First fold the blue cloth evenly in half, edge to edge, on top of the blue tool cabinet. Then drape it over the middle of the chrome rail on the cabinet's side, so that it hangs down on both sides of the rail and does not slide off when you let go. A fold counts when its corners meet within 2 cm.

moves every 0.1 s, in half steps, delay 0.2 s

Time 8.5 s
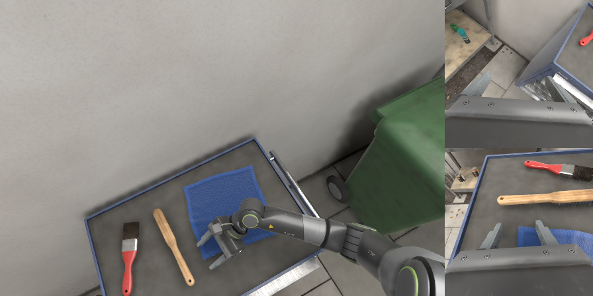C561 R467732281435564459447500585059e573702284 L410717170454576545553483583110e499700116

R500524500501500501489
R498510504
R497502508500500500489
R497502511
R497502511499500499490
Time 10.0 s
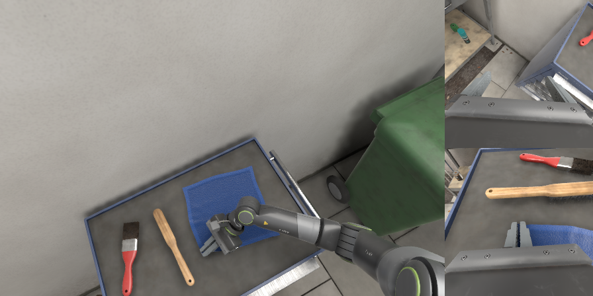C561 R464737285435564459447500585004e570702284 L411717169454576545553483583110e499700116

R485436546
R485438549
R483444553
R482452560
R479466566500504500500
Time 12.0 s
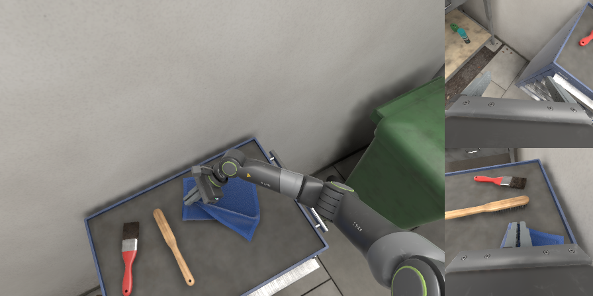C561 R452721322429564472463500593004e558687307 L411717170454576545553483583110e499700116

R479532560500530500500
R483532553500528500500
R491530543501524499500
R495526537501520499500
R499522528501516501510
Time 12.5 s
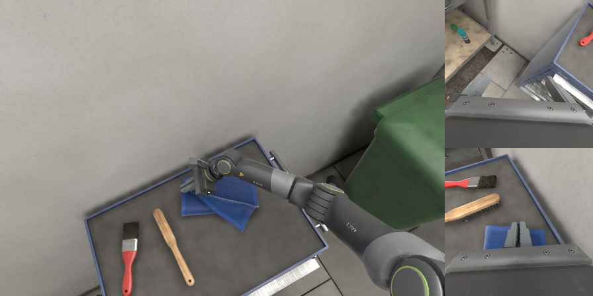C561 R446731338424564491489501599004e551687306 L410717170454576545553483583110e499700116

R501512516501510501500
R501500504500504500526
R501494499
R503494497
hold
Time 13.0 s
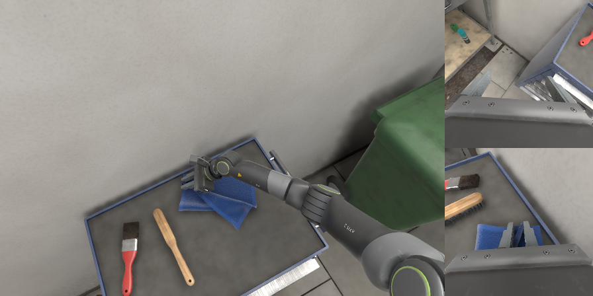C561 R445733342423564497497500600025e549687305 L411717170454576545553483583110e499700116

hold
hold
R503470497
R507444493
R531444475500504500500
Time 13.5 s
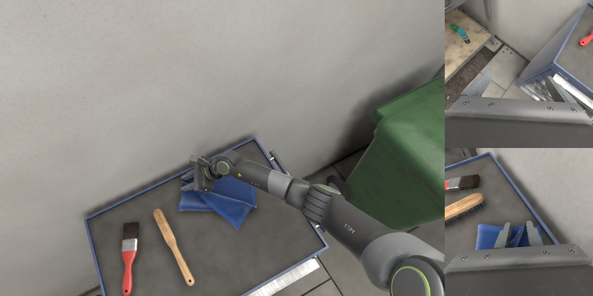C561 R445733342424564497497501600030e550687305 L410717170454576545553483583110e499700116

R556460452500506500515
R572476437501508501500
R577488436500508500500
R578496434500508500500
R575496434500508500500
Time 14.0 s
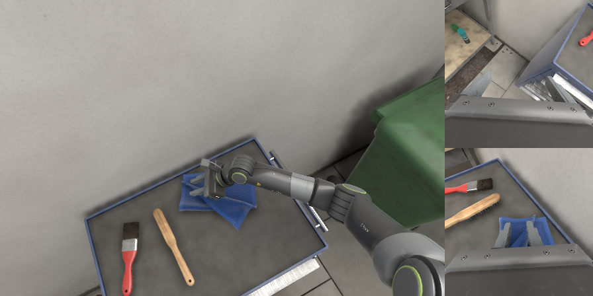C561 R460722330424565502503500600034e571690305 L411717170454576545553483583110e499700116

R575496434499508501500
R575496434499508501500
R575496437500508500500
R571496441500508500500
R555496453
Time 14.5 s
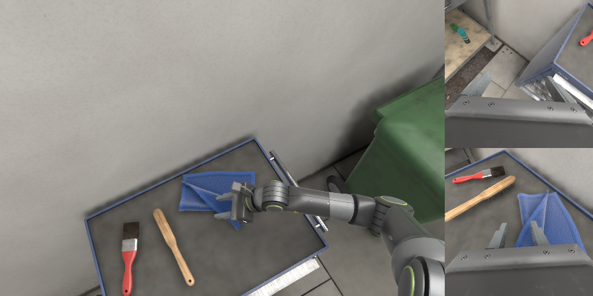C561 R479721314424564508510500599045e591691298 L410717170454576545553483583110e499700116

R535498468500502500500
R518500484500502500500
hold
hold
hold
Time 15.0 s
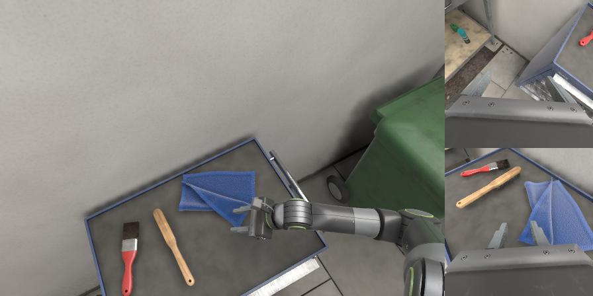C561 R489721305424564511514500599045e604691289 L410717170454576545553483583110e499700116

R501520499
R503540497
R502550496
R502550496
R501542499
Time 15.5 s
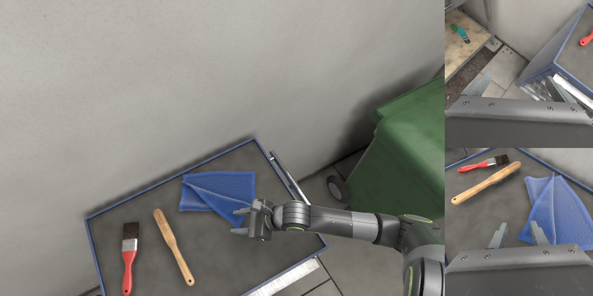C561 R489728305424564511514500599045e603694284 L411717170454576545553483583110e499700116

R503532500
R501526499
R503522500500500500488
R503512503
R504504507500500500477
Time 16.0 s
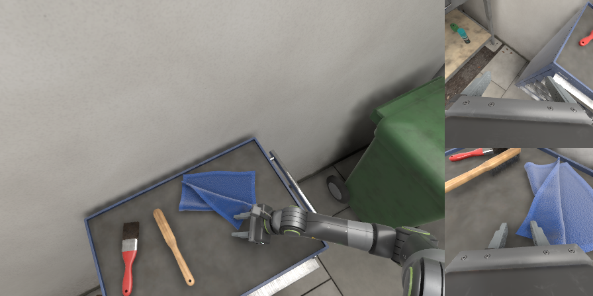C561 R489737305424564511514500599045e601697279 L410717170454576545553483583110e499700116

R504502510
R504502513499500499466
R504502513
R505502512500500500491
R504502510500500500494
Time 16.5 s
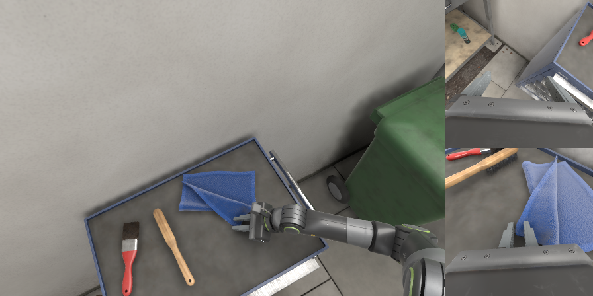C561 R490738308424564511514500599012e601696281 L411717170454576545553483583110e499700116

R505502509499500499495
R505502506
hold
hold
hold
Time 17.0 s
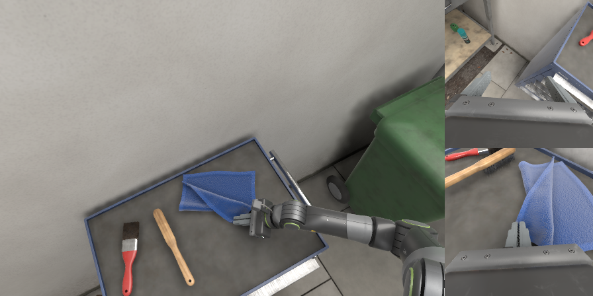C561 R490738310424564510514500599002e602695284 L411717169454576545553483583110e499700116

R504480510501504499500
R503456519501506499500
R503438524500506500500
R504430529500508500500
R504430534500508500500
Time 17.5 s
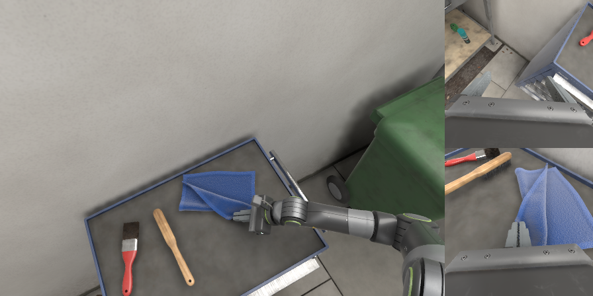C561 R490732313424564513517500599002e603693287 L410717170454576545553483583110e499700116

R502436541500508500500
R505446550500510500500
R510458559500510500500
R521482565501508501500
R528504564501508501500
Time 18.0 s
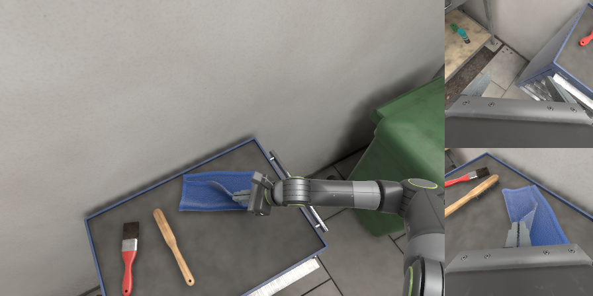C561 R491715324426565519525500597002e604679304 L411717170454576545553483583110e499700116

R529514552500508500500
R524514538500506500500
R515506519
hold
R500498497
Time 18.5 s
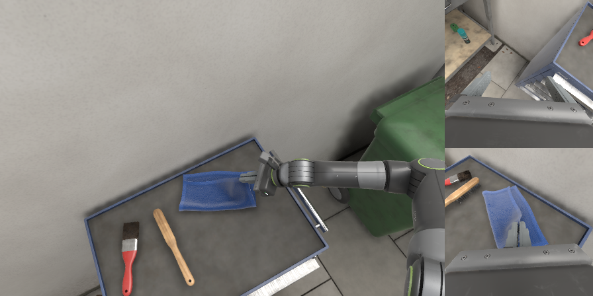C561 R497717339427564523531501595002e608668312 L411717170454576545553483583110e499700116

hold
hold
R503496500
R499490511
R499488525
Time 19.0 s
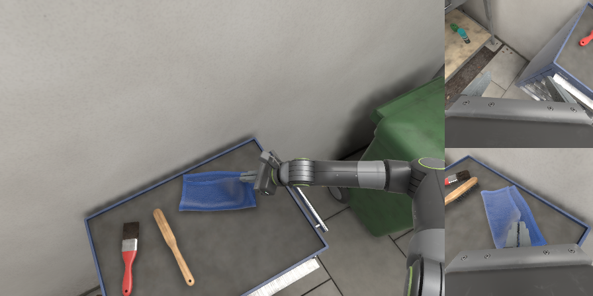C561 R497717339427564523531500595002e608668313 L411717170454576545553483583110e499700116

R507508534
R515534535500502500500
R520544531
R519544524
R516544518
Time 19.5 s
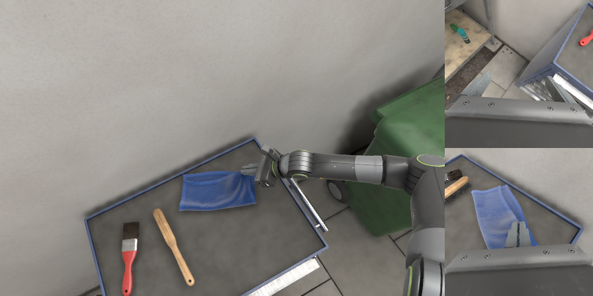C561 R499722348427565524531501595002e607668313 L411717170454576545553483583110e499700116

R512542510
R510536508
R508532506500500500512
R506516503
R503500500503500500527
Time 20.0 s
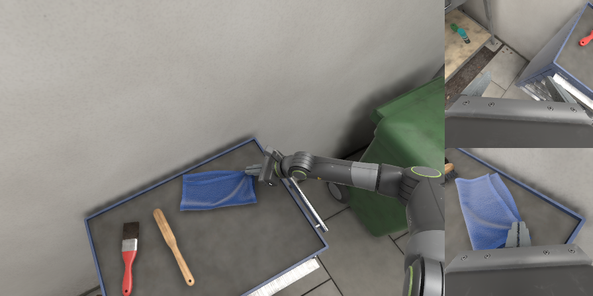C561 R502732352427564523531501595002e605673310 L411717170454576545553483583110e499700116

R501494499
R500494497500500500500
hold
R501496499
hold
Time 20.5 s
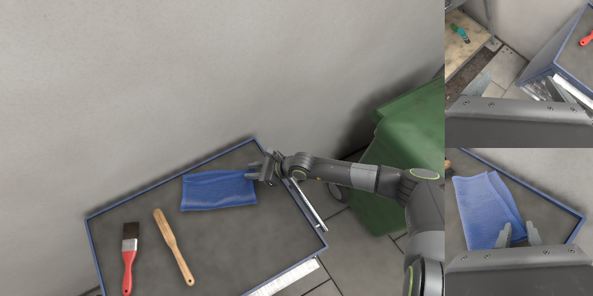C561 R502733352427564524531500595029e605674309 L411717170454576545553483583110e499700116

hold
hold
hold
hold
hold
